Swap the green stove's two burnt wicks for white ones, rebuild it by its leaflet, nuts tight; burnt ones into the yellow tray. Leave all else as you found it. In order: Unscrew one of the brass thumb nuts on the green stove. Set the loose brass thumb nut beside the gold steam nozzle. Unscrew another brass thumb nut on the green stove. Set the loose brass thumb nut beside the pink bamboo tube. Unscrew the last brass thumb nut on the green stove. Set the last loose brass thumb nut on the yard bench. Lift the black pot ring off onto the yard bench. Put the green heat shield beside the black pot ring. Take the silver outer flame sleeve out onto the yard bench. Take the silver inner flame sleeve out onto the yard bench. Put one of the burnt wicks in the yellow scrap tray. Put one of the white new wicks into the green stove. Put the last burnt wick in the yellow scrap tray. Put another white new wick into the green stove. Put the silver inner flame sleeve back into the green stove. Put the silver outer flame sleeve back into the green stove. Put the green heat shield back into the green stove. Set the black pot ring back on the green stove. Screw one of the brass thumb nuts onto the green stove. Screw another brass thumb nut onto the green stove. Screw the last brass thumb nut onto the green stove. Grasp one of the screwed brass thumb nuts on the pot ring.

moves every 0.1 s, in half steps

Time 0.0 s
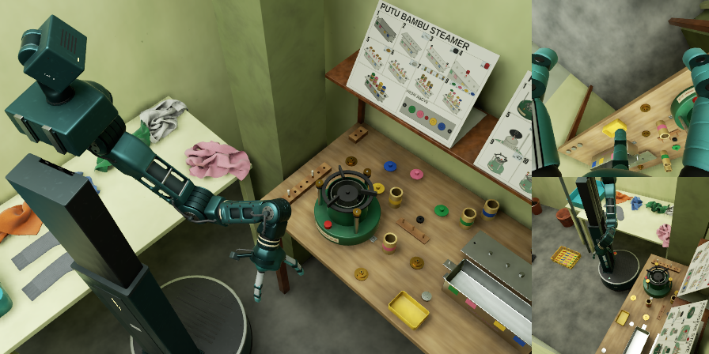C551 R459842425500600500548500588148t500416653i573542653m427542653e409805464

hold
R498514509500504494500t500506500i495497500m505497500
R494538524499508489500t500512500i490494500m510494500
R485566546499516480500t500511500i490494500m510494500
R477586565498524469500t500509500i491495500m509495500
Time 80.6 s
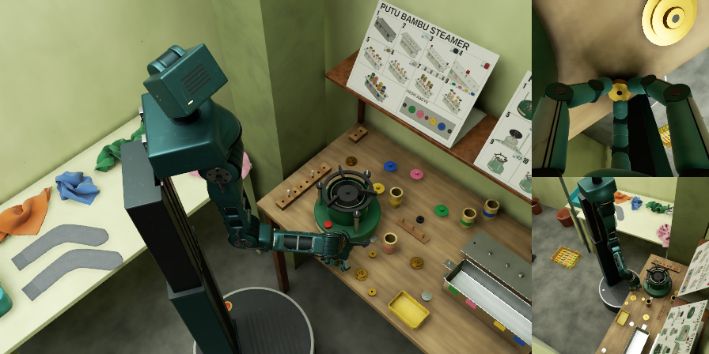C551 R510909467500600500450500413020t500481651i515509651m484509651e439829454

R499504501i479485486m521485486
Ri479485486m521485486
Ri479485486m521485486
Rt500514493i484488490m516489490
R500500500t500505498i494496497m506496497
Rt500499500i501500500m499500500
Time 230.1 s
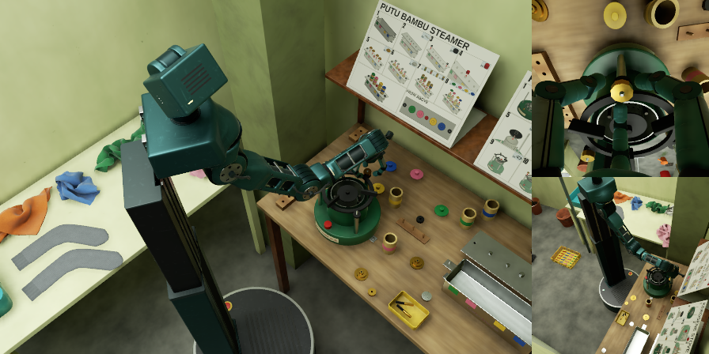C551 R541864531500600500516500401039t500472652i524514652m476514652e486808481

R500498500500412500500
R500498500500414500500
R500498500501422501500
R499500501501434501500
R499500501500460500500
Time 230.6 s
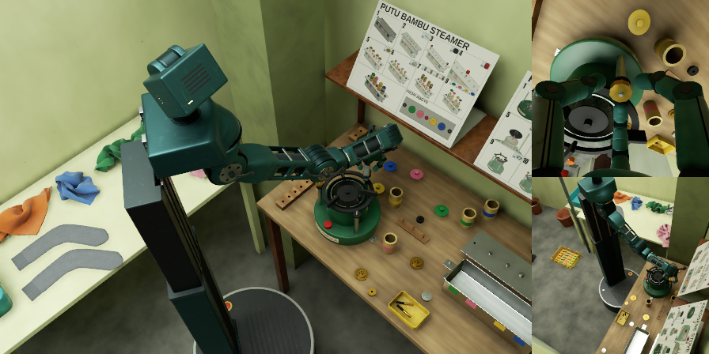C551 R541864531500600500577500436039t500472652i524514652m476514652e498793488

R500498500
R501498499499498501500
hold
R500500500
hold
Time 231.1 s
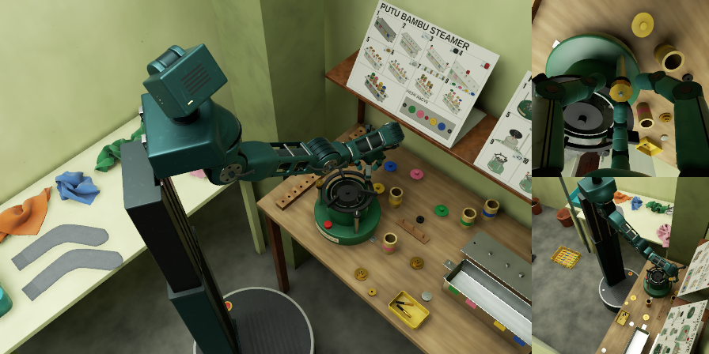C551 R541864531500600500581500442039t500472652i524514652m476514652e499790489

R500500500
Rt500505500i496498500m504498500
Rt500511500i491495500m509495500
Rt500511500i490494500m509495500
Rt500505498i493496497m507496497
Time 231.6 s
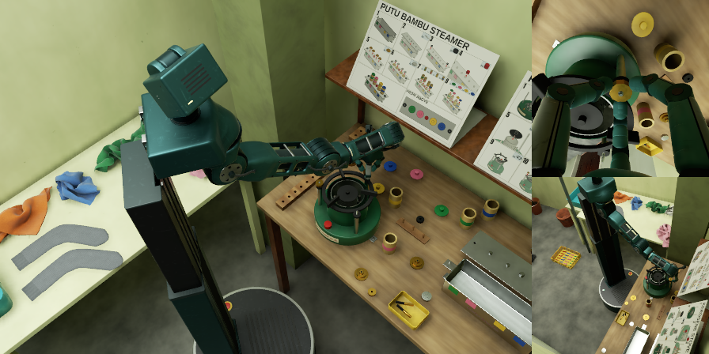C551 R541864531500600500581500442024t500481653i518510653m482511653e499790489

Rt500517490i477487485m524486484
Rt500528481i465480470m537479469
R499498501500514500500t500531479i463478467m538478466
R499498501501538499500m538478467
R499498501501560499500t500534475i460477462m541476461
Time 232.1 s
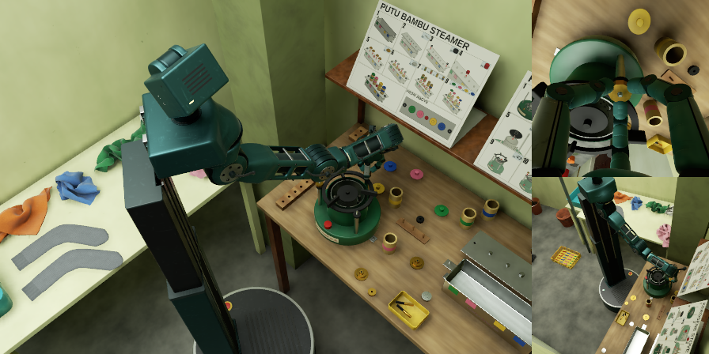C551 R541864531500600500574500432019t500482651i516509650m484509651e497795487

R499496501500576500500
R499498501500584500500t500530480i464479469m537478468
R499498501500590500500t500533477i461477464m540477463
R499496501500592497500t500536472i458476457m543475456
R499496501500588497500t500540467i456474450m545474448
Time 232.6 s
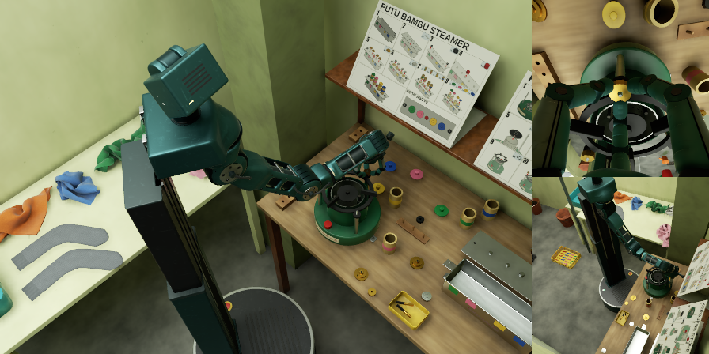C551 R541864531500600500499500400019t500482650i515509650m484509650e485809481

R499496501501582499500m545474449
R500496503501572499500
R500496503499552499500i456474451
R500496503499526499500
hold
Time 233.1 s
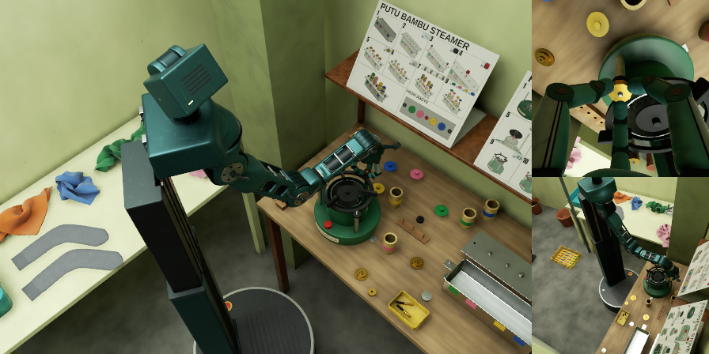C551 R541864531500600500455500411019t500483650i515509650m484509650e478814480

hold
R500496503499532499500
R500496503499560499500
R500496503501548499500
R500496503501520499500
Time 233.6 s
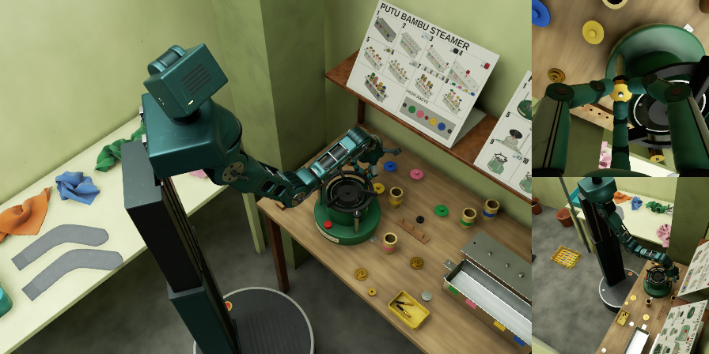C551 R541864531500600500432500426019t500483650i516509650m484509650e475815480

hold
hold
R500494500t500531478i462477465m538477465
Rt500512495i484491492m516491492
Rt500499500i500500501m500500501
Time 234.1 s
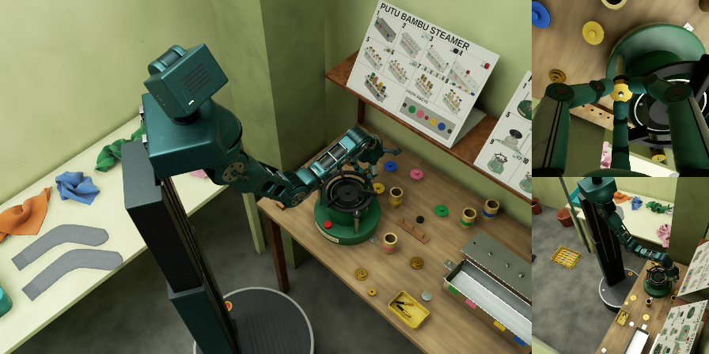C551 R541864531500600500431500427021t500482651i517510651m484510651e475815480

R500494500499496499500t500499500i501500500m499500500
R500498500500472500500t500499499m499500499
R500500500499444501500t500499500i500500499m499500499
R500502500499422501500t500495500i502501499m496502499
R500502500500410500500t500492501i504503500m495503501
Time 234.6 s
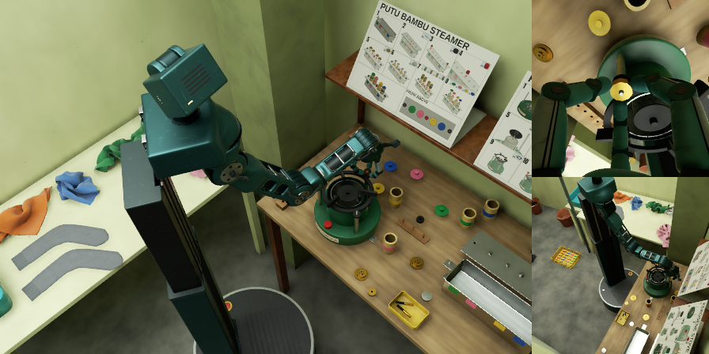C551 R541864531500600499468499405029t500477651i520512651m480511651e478813480

R500502500501404501500t500493501i505503500m495503501
R501500499501404501500t500496501i504502501
R501498499500412500500t500499501
R501498499500428500500
R500498500501456501500
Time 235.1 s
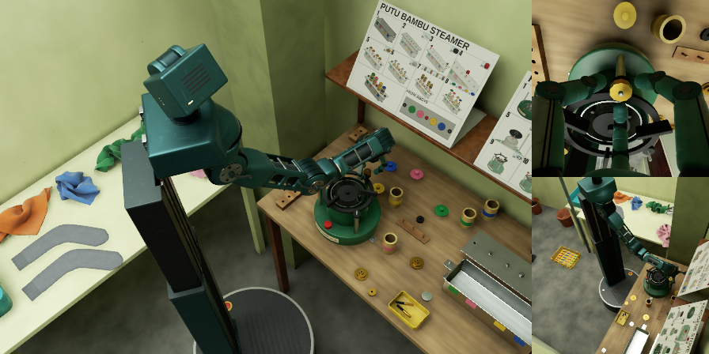C551 R541864531500600500538499407039t500472652i524514652m476514652e489805483

hold
hold
R499500499
Rt500502500i498499500m501499500
Rt500508500i493496500m506496500
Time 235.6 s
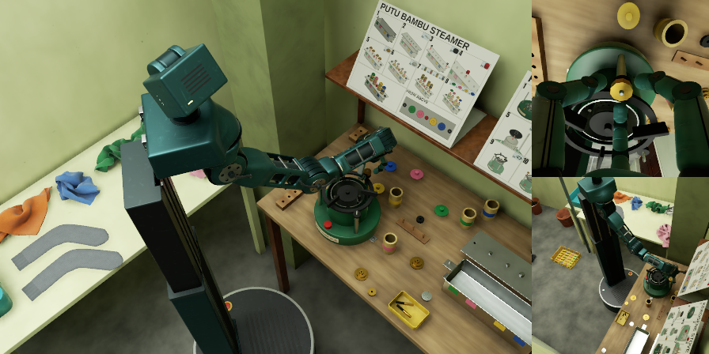C551 R540864531500600500544500410037t500474652i524514652m477513652e491803483

Rt500511500i490494500m509495500
Rt500504499i494497498m506497498
Rt500519490i476486485m524486485
Rt500531479i462478468m537479469
R500498500500504500500t500532479i462478467m537479468
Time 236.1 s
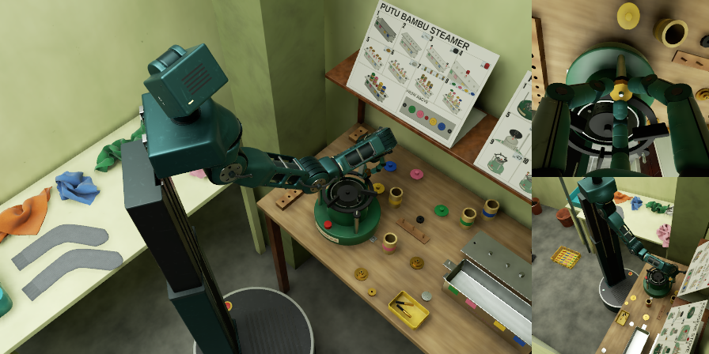C551 R541864531500600500544500410020t500482651i516509651m484509650e491803483

R500498500500522500500t500530480
R499498499499542499500t500533477i460477462m541477462
R499496499499560499500t500535475i459476459m543475458
R499496499500570500500t500538470i456475452m545474451
R499498499501574499500t500539469i455474449m546473448
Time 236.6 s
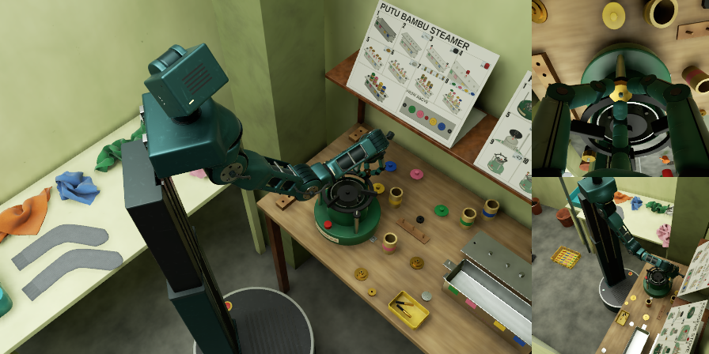C551 R541864531500600499500499400018t500484650i515509650m483510650e485809481

R499496499501574499500
R496496499501568499500
R497496500500558500500
R497496500500536500500
hold
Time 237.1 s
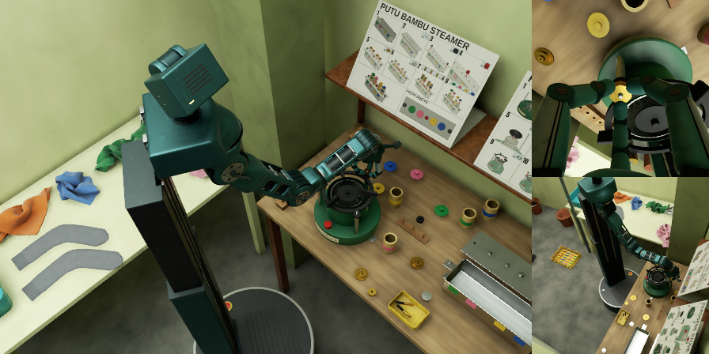C551 R541864531500600500457500410018t500484650i515508650m483510650e478814480

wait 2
Rt500522487i472484479m530483479
R494494500t500499500i499500500m501500500
Ri501500500m500500501
Rt500499500m499500500
Rt500499499i500500499m499500499
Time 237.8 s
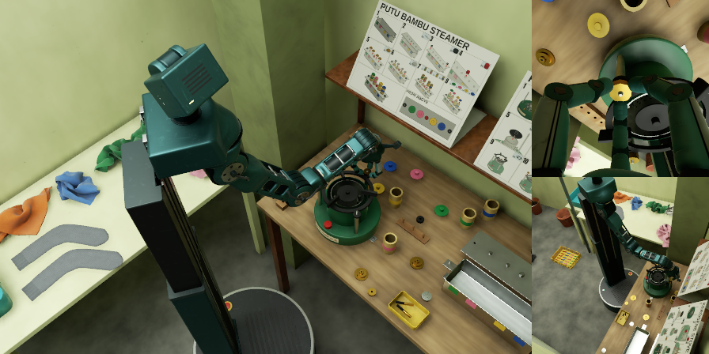C551 R541863531500600500456500410024t500481651i518510652m481511652e478814480

R497496500t500499499i500500499m499501499
R497476500500498500500t500494500i504503499m496503500
R498458496500494500500t500492502i506503500m496503501
R500456470500492500500i506503501m496502501
R499470438500490500500
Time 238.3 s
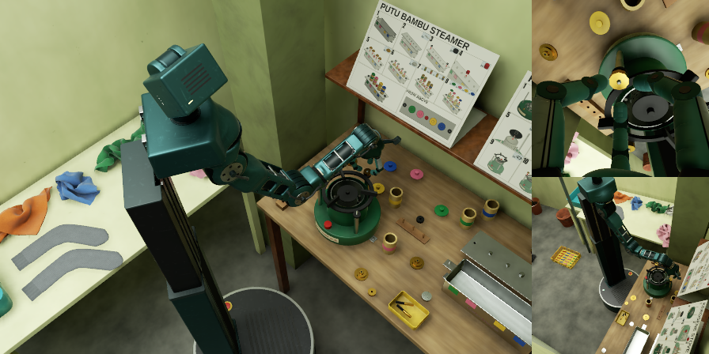C551 R540858530500600500458500409035t500474651i522513651m477513651e478814479

R498486404500490500500t500499501i501501501
R498496383500488500500
R499506373499488501500
R499514373499490501500
R501532380499492501500
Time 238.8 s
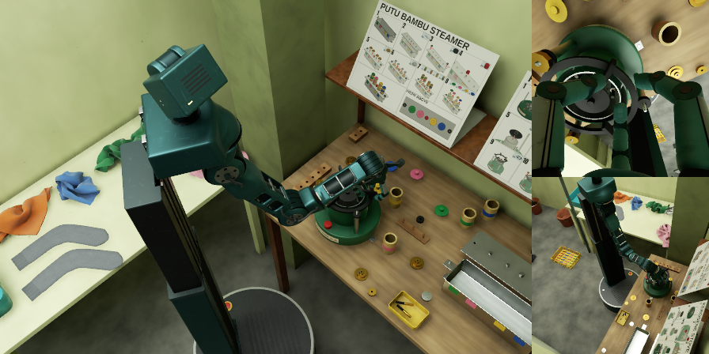C551 R540856499501600500468501405039t500472653i524514652m476514652e474820465

R501550385499494501500
R498566391
R496572397
R493576400500502500500
R492578401500504500500
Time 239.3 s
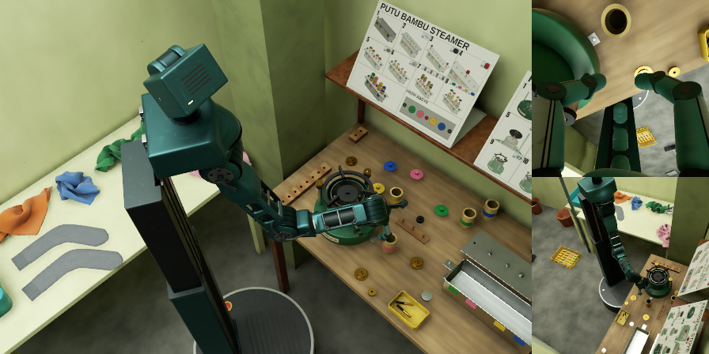C551 R539873471500600501470501405039t500472653i524514652m476514652e468823454

R492580401
R492578401497502500500
R493576403499502499500
R493574405499502499500
R493560424499502499500
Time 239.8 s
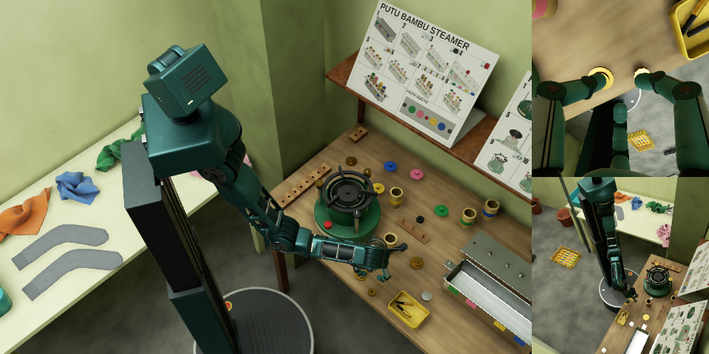C551 R537893445500600501468501405039t500472653i524514652m476514652e469822445

R494542446
R498520472
R500506492
hold
R499500501
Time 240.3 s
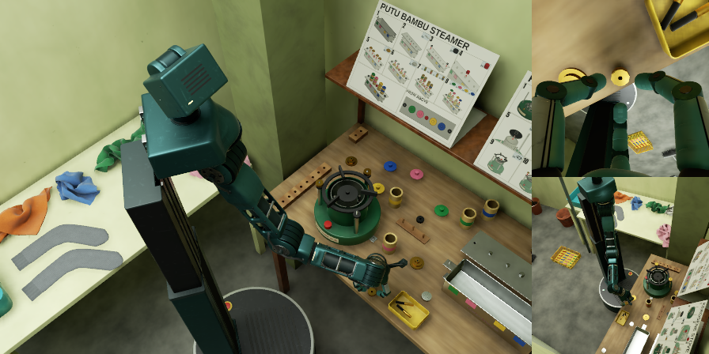C551 R536899438500600500467500405039t500472653i524514652m476514652e471821442

R500504500
R500526500
R499546501
R499548501
R500534500
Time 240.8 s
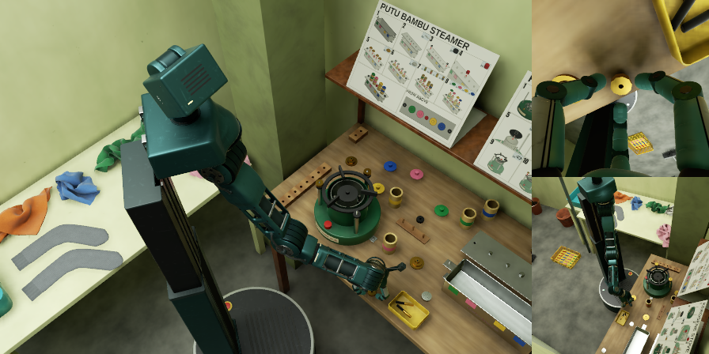C551 R535905438500600500467500405039t500472653i524514652m476514652e474819441

R501518501
hold
R500500500
hold
Rt500503500i498499500m501499501
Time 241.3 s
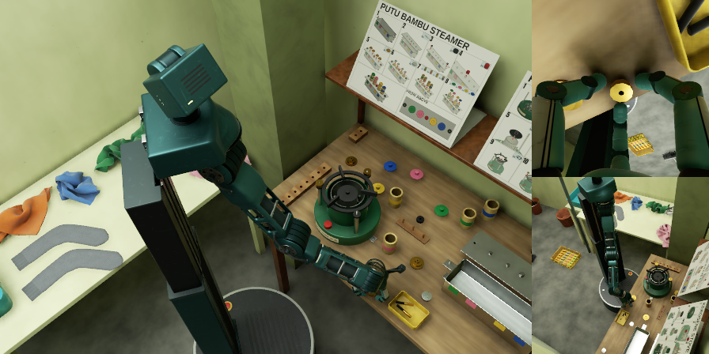C551 R536909438500600500467500405039t500472652i524514652m476514652e476818441

Rt500508500i493496500m506497501
Rt500511500i490494500m510494500
Rt500504499i495497499m506497498
Rt500509496i488493494m512493494
Rt500514492i482490489m517490489
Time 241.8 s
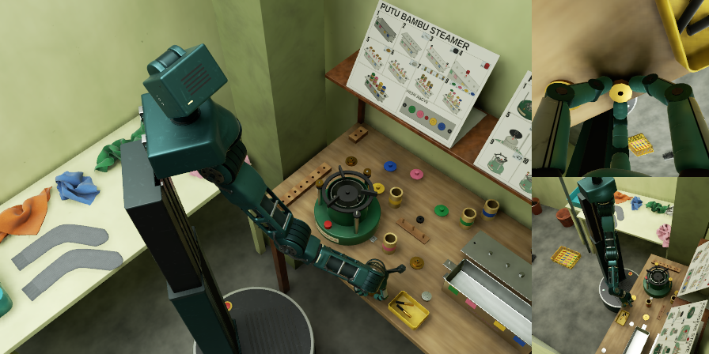C551 R536909438500600500467500405024t500480652i518510652m482510652e476818441

R500496500t500513494i484491491m515491492
R500480503500496500500t500510496i488493494m511494495
R499458507500494500500
R496434526500490500500
R490418550500486500500t500511495i488492494m512493494
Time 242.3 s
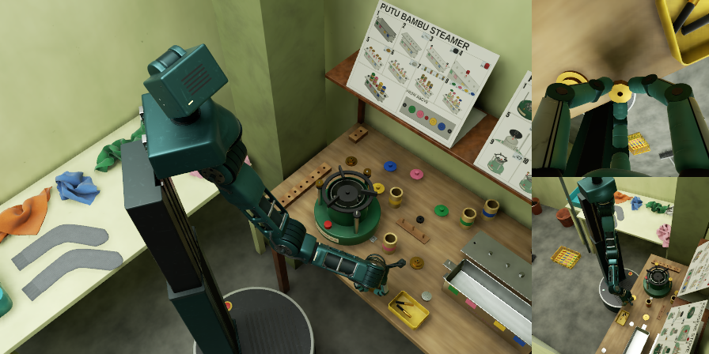C551 R536901440501600500471500404021t500481652i517510651m483510651e471821443

R487410569499484501500t500513494i486491493m514492493
R487412577500484503500t500514493i484490491m516490491
R487414580501486501500t500515493i483489491m516490491
R486416581501486501500i483489490m516490491
R487414583501486501500i483489490m516490491
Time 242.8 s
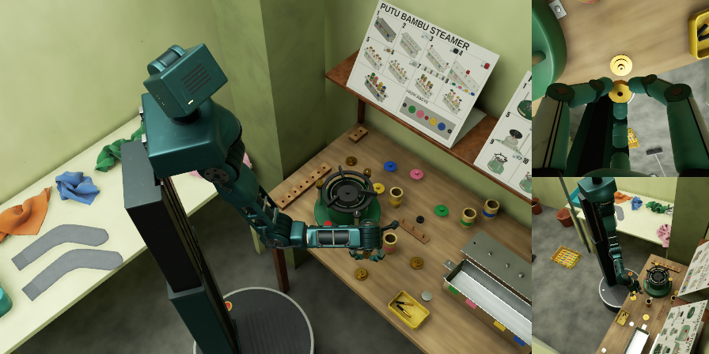C551 R532880458500600500483500401021t500481652i516509651m484509651e464824451

R487414583501486501500
R486416584500484500500i484489490m516490491
R485420583500484500500i484489490m516490491
R486428581501484501500i484489490m516490491
R487440574501482501500i484489490m516490491
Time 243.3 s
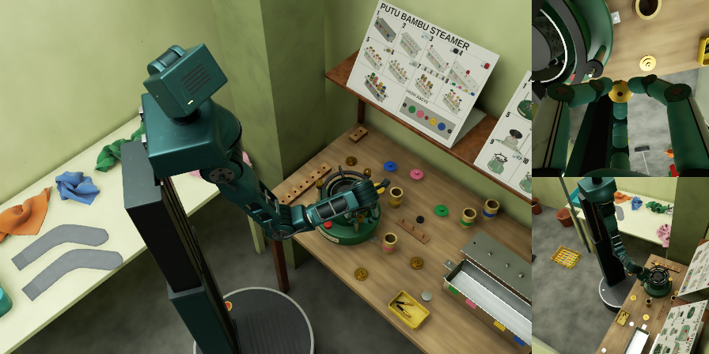C551 R529856482501600500498500400021t500481652i516509651m484509651e467823457

R490470553501482501500i484489490m516490491
R495496530501484501500t500510495i490492494m510493495
R496506513i490492494m510493495
Ri490492494m510493495
Ri490492494m510493495
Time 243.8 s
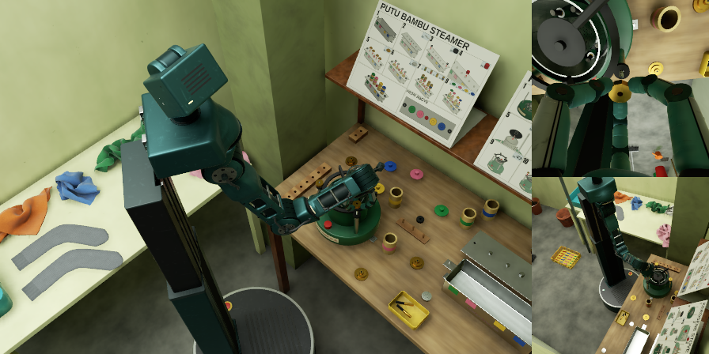C551 R527853490500600500509500400021t500481652i517510651m484510651e469822460

Ri490492494m510492495
Ri490491495m510492495
Ri490491495m510492495
R503500500i490491494m510492494
Ri490491494m510492495
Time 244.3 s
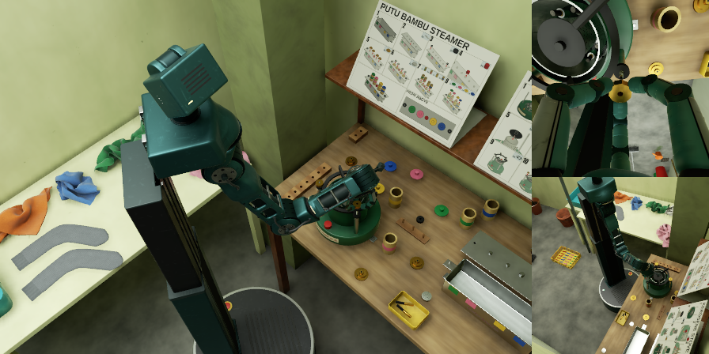C551 R527853490500600500509500400021t500481652i517510651m483510651e469822460

Ri490491494m510492495
R501500499i490491494m510492495
Ri490491494m510492494
Ri490491494m510492494
R500506500i490491494m510492494
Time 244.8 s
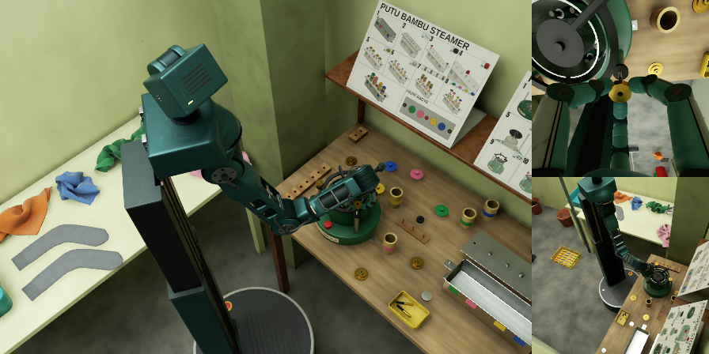C551 R528853489500600500509500400021t500481652i517510651m484509651e470822460

R500520500i490491494m509492495
R500528500i490490494m509492495
R500528500i490490494m509492495
R500524500i490490494m509492495
R499520499i490490494m509492495
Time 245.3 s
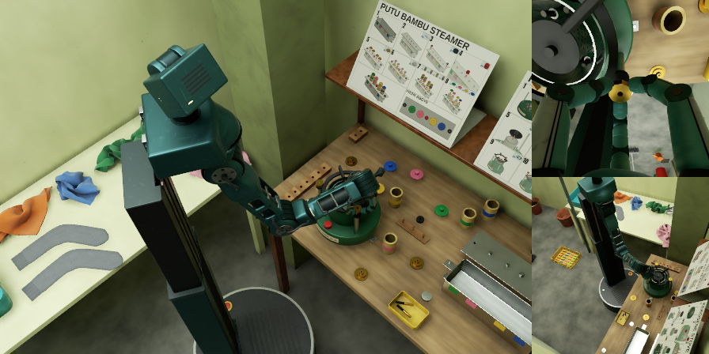C551 R528859489500600500509500400021t500481652i517510651m484510651e468823460

R500512500i490490494m509492495
Ri490490494m509492495
Rt500511495i490490494m509492495
R500500500i490490494m509492495
Ri490490494m509492495
R500506500i490490494m509492495
R500516500i490490494m509492495
